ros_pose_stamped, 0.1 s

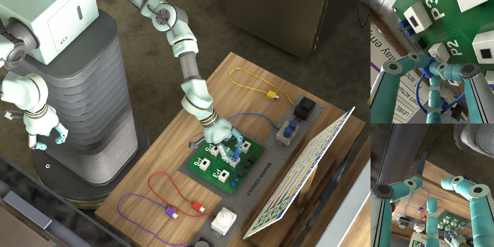R 363 -373 283, 0 0 -100, 0 100 0, 34, tips 0 -26 147, 21 12 147, -21 12 147. L 763 -2 61, 60 1 -80, -80 0 -60, 8, tips 0 4 140, 16 -4 145, -16 -3 146. Base. Camera 1202 -817 1701, -33 42 -84, 81 58 -2
right_pose: {position: {x: 0.3633, y: -0.3734, z: 0.2830}, orientation: {x: 0.000, y: -1.000, z: -0.001, w: 0.001}}
right_gripper: {position: 0.0335}
right_thumb: {thumb_x: 0.0000, thumb_y: -0.0255, thumb_z: 0.1471}
right_index: {index_x: 0.0211, index_y: 0.0122, index_z: 0.1468}
right_middle: {middle_x: -0.0211, middle_y: 0.0122, middle_z: 0.1467}
left_pose: {position: {x: 0.7628, y: -0.0021, z: 0.0611}, orientation: {x: -0.672, y: 0.669, z: -0.222, w: 0.226}}
left_gripper: {position: 0.0082}
left_thumb: {thumb_x: 0.0000, thumb_y: 0.0040, thumb_z: 0.1401}
left_index: {index_x: 0.0156, index_y: -0.0038, index_z: 0.1453}
left_middle: {middle_x: -0.0159, middle_y: -0.0033, middle_z: 0.1458}
base: {forward: 0.0000, left: 0.0000, turn_left: 0.000}

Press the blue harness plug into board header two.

right_pose: {position: {x: 0.3635, y: -0.3734, z: 0.2831}, orientation: {x: 0.000, y: -1.000, z: -0.001, w: 0.001}}
right_gripper: {position: 0.0337}
right_thumb: {thumb_x: 0.0000, thumb_y: -0.0261, thumb_z: 0.1469}
right_index: {index_x: 0.0209, index_y: 0.0119, index_z: 0.1466}
right_middle: {middle_x: -0.0209, middle_y: 0.0119, middle_z: 0.1466}
left_pose: {position: {x: 0.7631, y: -0.0017, z: 0.0591}, orientation: {x: -0.672, y: 0.669, z: -0.221, w: 0.226}}
left_gripper: {position: 0.0106}
left_thumb: {thumb_x: 0.0000, thumb_y: -0.0055, thumb_z: 0.1345}
left_index: {index_x: -0.0138, index_y: 0.0081, index_z: 0.1253}
left_middle: {middle_x: 0.0151, middle_y: 0.0086, middle_z: 0.1252}
base: {forward: 0.0002, left: 0.0002, turn_left: 0.000}
